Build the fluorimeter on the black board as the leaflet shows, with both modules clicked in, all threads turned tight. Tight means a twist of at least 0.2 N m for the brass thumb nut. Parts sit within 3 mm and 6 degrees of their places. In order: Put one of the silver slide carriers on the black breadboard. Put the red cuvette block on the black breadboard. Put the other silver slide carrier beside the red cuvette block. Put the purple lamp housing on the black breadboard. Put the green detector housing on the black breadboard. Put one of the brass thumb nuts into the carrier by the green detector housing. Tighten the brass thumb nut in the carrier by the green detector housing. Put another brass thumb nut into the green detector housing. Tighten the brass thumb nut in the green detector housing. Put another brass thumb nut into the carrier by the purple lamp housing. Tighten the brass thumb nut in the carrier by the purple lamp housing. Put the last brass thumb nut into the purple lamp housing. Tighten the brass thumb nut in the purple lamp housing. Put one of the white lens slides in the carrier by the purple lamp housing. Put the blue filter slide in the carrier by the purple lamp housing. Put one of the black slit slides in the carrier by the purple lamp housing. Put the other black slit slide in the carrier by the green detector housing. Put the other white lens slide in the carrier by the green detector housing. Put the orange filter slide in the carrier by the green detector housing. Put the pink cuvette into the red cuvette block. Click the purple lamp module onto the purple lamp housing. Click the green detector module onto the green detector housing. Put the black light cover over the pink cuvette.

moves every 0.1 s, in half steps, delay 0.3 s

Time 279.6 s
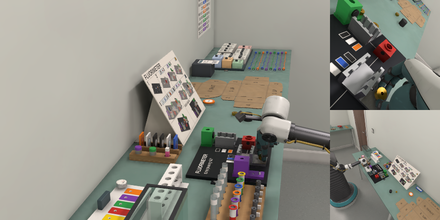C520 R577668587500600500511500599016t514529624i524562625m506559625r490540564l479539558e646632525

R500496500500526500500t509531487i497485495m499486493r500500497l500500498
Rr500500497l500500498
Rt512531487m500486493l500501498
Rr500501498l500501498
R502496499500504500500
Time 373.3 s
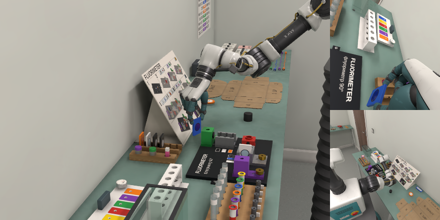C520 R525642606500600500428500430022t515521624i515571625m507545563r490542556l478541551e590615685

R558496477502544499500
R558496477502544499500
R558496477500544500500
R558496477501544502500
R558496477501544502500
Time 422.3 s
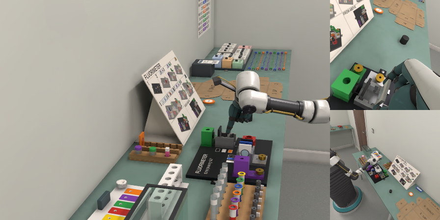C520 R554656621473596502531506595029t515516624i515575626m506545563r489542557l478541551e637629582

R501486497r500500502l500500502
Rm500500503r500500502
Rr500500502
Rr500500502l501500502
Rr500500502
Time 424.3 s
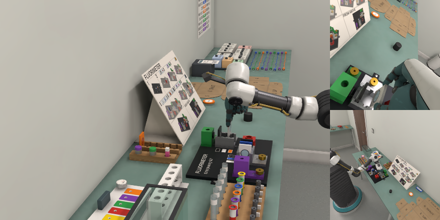C520 R554649621488599504531500595021t515521624i515571625m506544570r490540563l479540556e627626579

R484490495516500496500i502487497m500500497r500501497l500501498
R481492494518500495500
R485494494515500494500m500500497r500501498l500501498
R493494495510500497500
Ri501488497m500501498r500501498l500501498
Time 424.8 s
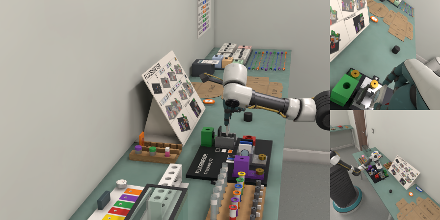C520 R552648621490599510531493595021t515521624i515571626m506544566r490541559l478541553e625626577

hold
hold
R502496499498500501500
hold
R504500498498500501500
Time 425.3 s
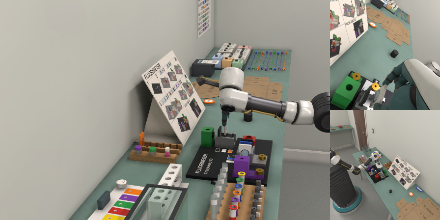C520 R550648621492598516531487594022t515521625i515571625m506545563r490542556l478542551e622626573

R504504498
R504506498
R501504497
R502502495
R501500493
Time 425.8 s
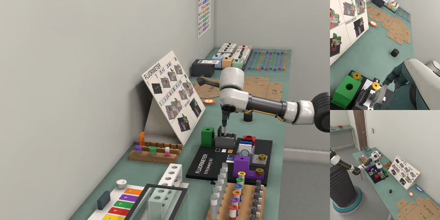C520 R551648621492599515531489594022t515521625i515571625m506545563r490542556l478542551e623626573

R502498495498500501500
R502496499496500502500
R503498505489500504500
R505500509485500506500
R508502510485500506500
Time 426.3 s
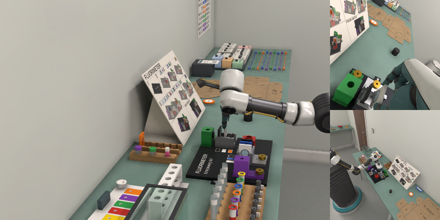C520 R550650620492599514531489594022t515521625i515571625m506545563r490542556l478542551e623626573

R507502508489500504500
R504508503492500502500
R503510501
R502508499
hold
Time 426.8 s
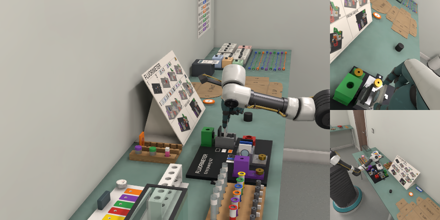C520 R551651622488599504531500595022t515521625i515571625m506545563r490542556l478542551e625625578

hold
hold
R502506499
R502516499
R504524498
R504522498
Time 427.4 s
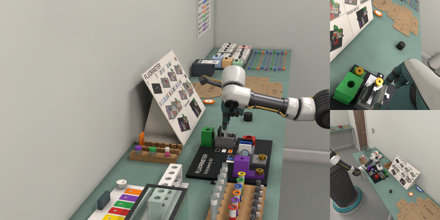C520 R551652622488599503532501595022t515521625i515571625m506545563r490542556l478542551e625625578

hold
R502504499
hold
hold
R502496499
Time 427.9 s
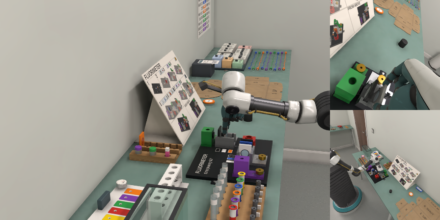C520 R551657622488599503532501595022t515521625i515571625m506545563r490542556l478542551e626626577

Rt501506499i501494499r500501500
R502494499t500501500i500499500r500500499
Rt500498500i500502500r500499500
R502492499t500496500i500504500r500499500
R502480499t500493500i500508500m500499503r500499502l500499501
R501460497m500499507r500499506l500499503
R492444493503500505500t500498500m500498507r500499505l501498506
R477434487508498514500m500500506l500499504
R457446480513498523500m500500505r499501504
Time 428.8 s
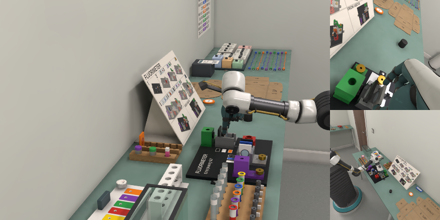C520 R551656622488599503532501595029t515516625i515575625m506545564r490541556l478542551e626626578

R443470474515498531500r500500504l500500502
R437494473516498533500r500501503
R444504476515498531500r500500502
R460500481513498523500l500500502
R481498490
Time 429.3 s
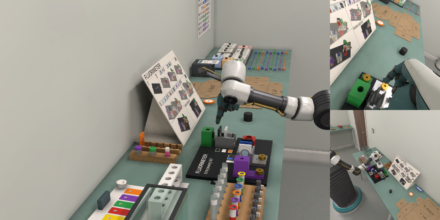C520 R544645620476597509531499595033t515514625i515580625m506543573r490541564l478540556e622625575

Rl501500501
hold
Rl501499501
hold
B506498500
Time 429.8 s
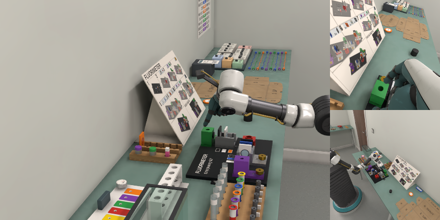C520 R535646617461591516530496595033t515514625i515580625m506543574r490541566l478540559e621627569

B516495500
B527491501
B536488501
B541486502
B542486501
B537487501
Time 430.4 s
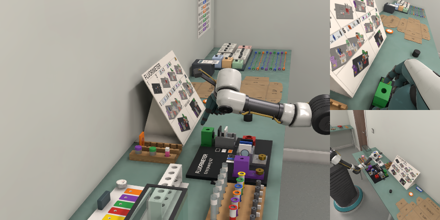C520 R531645618461591516530496595033t515514625i515580625m506543574r490540566l479539560e616627571

B529490501
B519493501
hold
hold
hold
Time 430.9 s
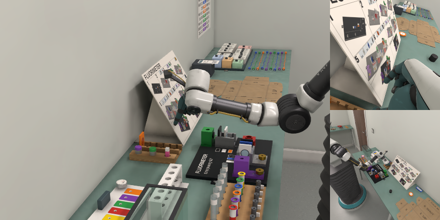C520 R508646623462591516529496595033t515514625i515580625m506543574r490540566l479539560e596627576

hold
hold
hold
hold
hold
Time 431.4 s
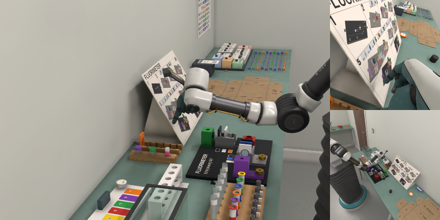C520 R508645623461591516529496595033t515514625i515580625m506543574r490540566l479539560e594627577

hold
hold
hold
hold
hold
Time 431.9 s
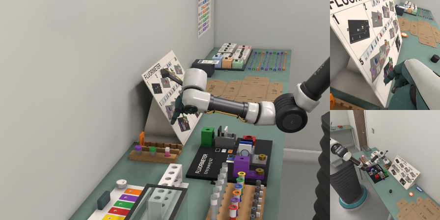C520 R507646623461591516529496595033t515514625i515580625m506543574r490540566l479539560e594627576

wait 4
R504466498
R502436499
R502398499
R501384497
R501372497
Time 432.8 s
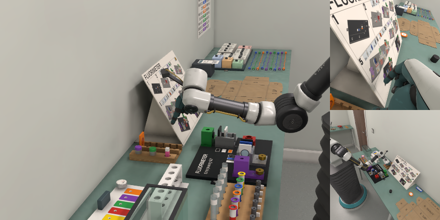C520 R507645623462591516529496596033t515514625i515580625m506543574r490540566l479539560e594627577

R496378497501500502500
R469402497505500509500
R434434495508500518500
R401468495513500527500
R387488494515500531500
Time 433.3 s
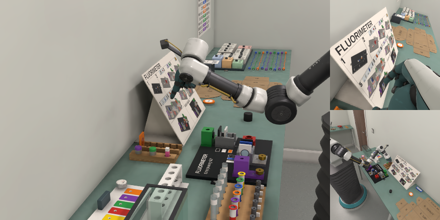C520 R507620623461591516529496596033t515514625i515580625m506543574r490540566l479539560e585620579

R390510494515498531500
R403526494514498529500
R438554495509498520500
R473580497
R496598497
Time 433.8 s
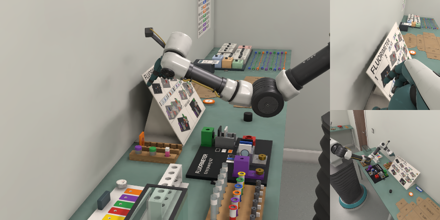C520 R485612623445580523530493595033t515514625i515580625m506543574r490540566l479539560e574612571

R504602498
R504600498
R504598498
R504590498
R504576498
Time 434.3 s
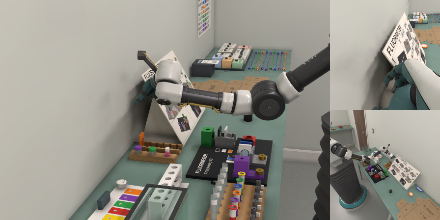C520 R476629623438574526530492595033t515514625i515580625m506543574r490540566l479539560e575614568

R504546498
R503520496
hold
hold
hold
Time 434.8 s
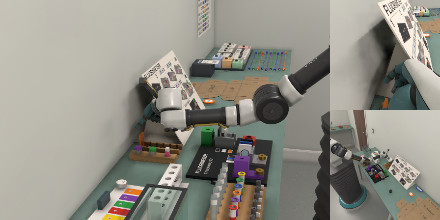C520 R476650623438574526530492595033t515514625i515580625m506543574r490540566l479539560e577616567

R504520498
R504544498501502502500
R504558498
R503546496
R503524496500500500500
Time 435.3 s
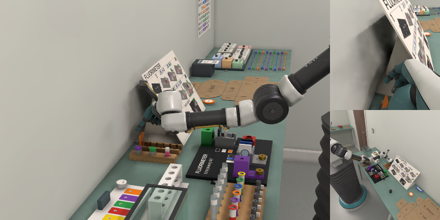C520 R476652623438574526530492595033t515514625i515580625m506543574r490540566l479539560e576616567

R504508498
hold
hold
hold
Rt500505500i500495500
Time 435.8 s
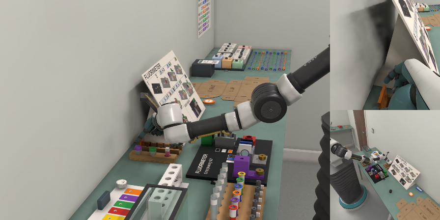C520 R477661622438574527531492595033t515514625i515580625m506543574r490540566l479539560e575615566

R502498499
Rt500505500i500495500
Rt500505500i500494500
Rt500501500
Rt500499500i500494500
Rt500504499i501497499
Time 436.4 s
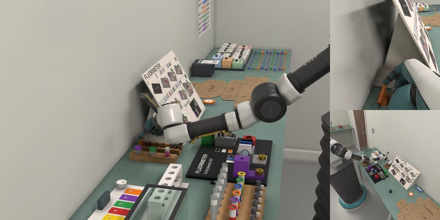C520 R476661623438574527531492595026t515518625i515575626m506543574r490540566l479539560e575614566

Rt500510498i501494498m500500498r500500498l500500498
Rt501515497i501491498m500500497r500500497
R503494496i501489498m500500497l501500497
R503488496t501512498m500500497r500500497
R503480496m500500497r500500497l501501497
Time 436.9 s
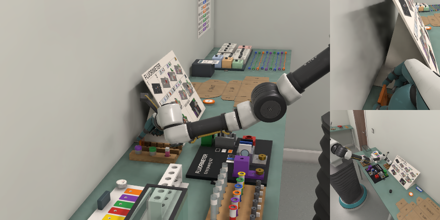C520 R476661623438574527531492595023t515519624i515571625m506543573r490540565l479539559e575614566

R504464498m500500497r500500497
R504444498m500500497r500500497l500500498
R502416499m500500497r500501497l500500498
R506396499
R529396498498500501500m500500497r500501498l500501498
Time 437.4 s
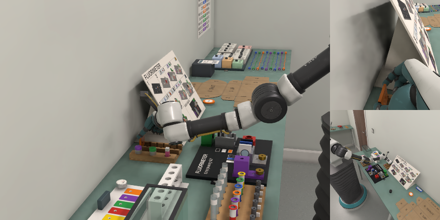C520 R477659623438574526531492595021t515521624i515571625m506543568r490540561l479540555e575615566

R556412494
R589446492496502500500
R614476492494504501500m500501499r499501499l500501499
R630498492492504502500
R633504493495502503500
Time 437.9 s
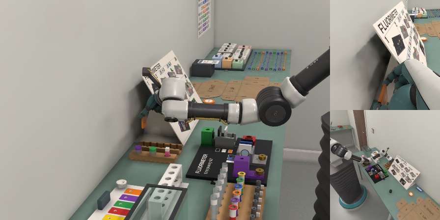C520 R481639622438574526531493595021t515521624i515571625m507543564r490541557l479540552e580619569

R633504493495502503500
R631504494495504503500
R630504495
R632504496496504500500
R632504498496502500500
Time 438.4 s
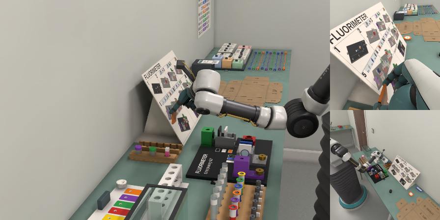C520 R509637621437574523533498595022t515521624i515571625m507544563r490542556l478541551e605632577

R634504499496502500500
R630508499496502502500
R623516499496502502500
R589538497496502502500
R554556495
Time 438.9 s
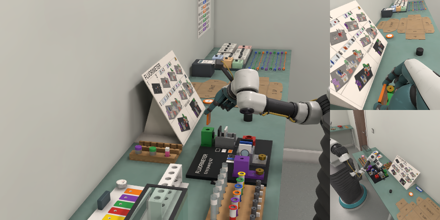C520 R539638620436574522534502594022t515521624i515571625m507544563r490542556l478541551e635632593

R520548496
hold
hold
hold
R499498498
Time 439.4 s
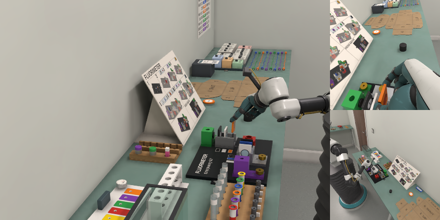C520 R559647620436574521535505593022t515521624i515571625m507544563r490542556l478541551e657622602

hold
hold
R495500496
R494500497
hold
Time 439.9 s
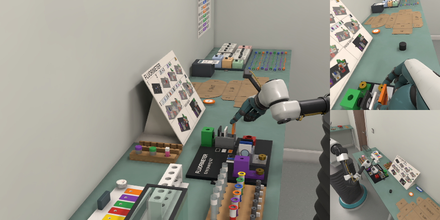C520 R558648620436574521535504593022t515521624i515571625m507544563r490542556l478541551e657622602

hold
R498498496
hold
R496498497
R494498501501500497500
R490500503501498497500
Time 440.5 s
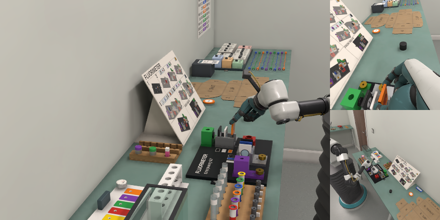C520 R558648620436574521535504593022t515521624i515571625m507544563r490542556l478541551e657623601

R492504502501498497500
R496508500
R499508498
hold
R500502500
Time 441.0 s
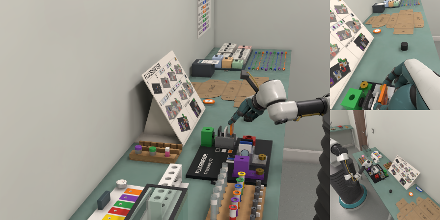C520 R557649621437575520535504594022t515521624i515571625m507544563r490542556l478541551e656623602

hold
R500500500504500498500
R498498496505500497500
R495500491511500496500
R495502487516500496500t502511498m500501500r500501499
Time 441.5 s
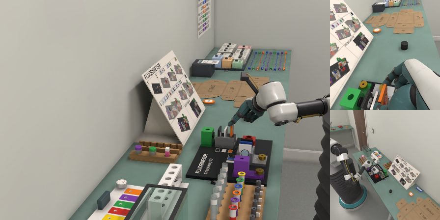C520 R557650621437575520535504594022t515521624i515571625m507544563r490542556l478541551e656623601

R495504487518500495500
R496506489513500495500
R496510493
R498514496
hold
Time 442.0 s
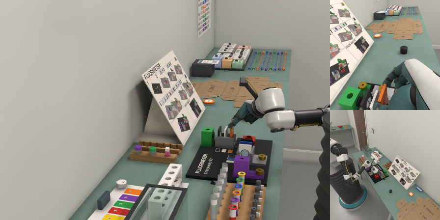C520 R557651620439574528534493594022t516521624i515571625m506545563r490543556l478541551e655629592

hold
hold
R498506496
R498516496
R498524496
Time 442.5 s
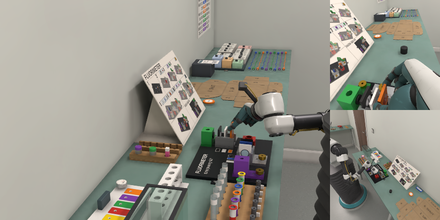C520 R556653620440574529534491593022t516521624i515571625m506545563r490543556l478541551e655631588

R498522496
R498514496
hold
hold
R499498498
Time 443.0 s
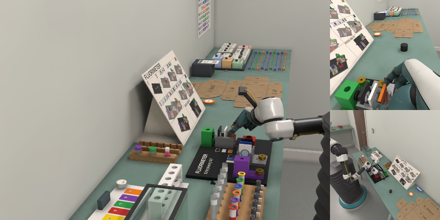C520 R556657620440574529534491593022t516521624i515571625m506545563r490543556l478541551e655632586

hold
Rt500506499i500494499
R498496496t499500500i500500501
Rt500498500i500502500
R498492496t501496500i501504500
R498480496t501495500i501504499
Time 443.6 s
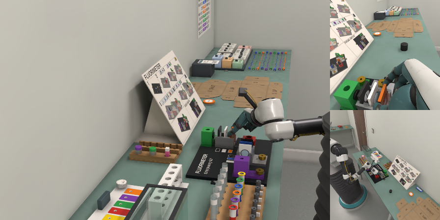C520 R556658620440574529534491593023t516521624i515571625m506545563r490543556l478541551e656632586

R498460496t500497500i500504500m500500501r500500501l500500501
R477448492497500495500m500499505r500498504l500500503
R443452479492500482500t499500500m500498507r500499503l500499503
R405466468486500471500m500498508r500498506l501498505
R384480459482500464500m500500506l500499503
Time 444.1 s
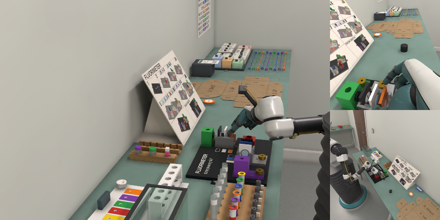C520 R556655619440574529534491593030t516516624i516577625m506545563r490543556l478541551e655632587

R374488457482498462500r500500504l500500503
R373492456482498460500m500500502r500500502l500500502
R374492457482498460500r500500502
R376492457481498460500r500500502l501500501
R382490460482498464500l501500501
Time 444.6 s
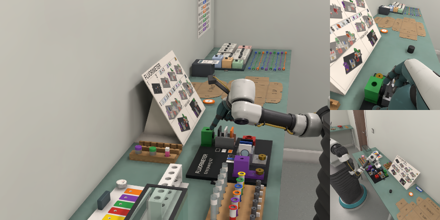C520 R537648613457588521533494594030t515516624i515578626m506544573r490540563l478540557e624638575

R395490462484498467500r500500501
R407492469486498471500l500499501
R426508472489498476500
R441526480492498482500
R466532484494498489500
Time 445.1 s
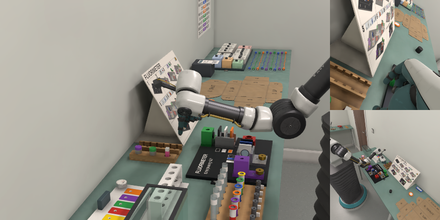C520 R510648603486599507530498595030t515516624i515578626m506543574r490540566l479540559e585624562

R484516493
hold
hold
hold
hold
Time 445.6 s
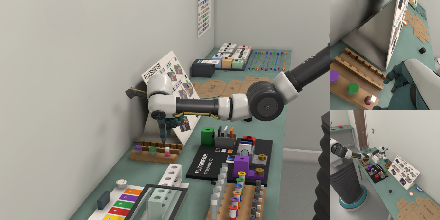C520 R498653598500600500528500596030t515516624i515578626m506543574r490540566l478539560e570610558

R504496498
R506496499
hold
hold
hold
